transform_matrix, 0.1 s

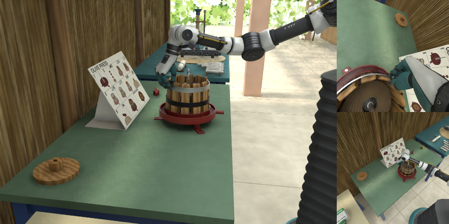R 447 -624 180, -28 -4 -96, 96 -3 -28, 0, tips 15 39 124, 21 51 126, 2 50 125, -12 45 121, -27 49 110. Base. Camera 1245 382 560, -57 -73 -36, -79 62 0
matrix: 0.021 0.959 -0.284 0.447 0.999 -0.033 -0.035 -0.624 -0.043 -0.283 -0.958 0.180; gripper: 0.000; thumb: 0.015 0.039 0.124; index: 0.021 0.051 0.126; middle: 0.002 0.050 0.125; ring: -0.012 0.045 0.121; little: -0.027 0.049 0.110
base: 0.000 0.000 0.000

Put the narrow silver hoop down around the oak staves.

matrix: 0.022 0.957 -0.289 0.447 0.999 -0.034 -0.037 -0.625 -0.045 -0.288 -0.957 0.180; thumb: 0.015 0.036 0.124; index: 0.021 0.054 0.125; middle: 0.002 0.053 0.125; ring: -0.012 0.048 0.121; little: -0.027 0.053 0.110
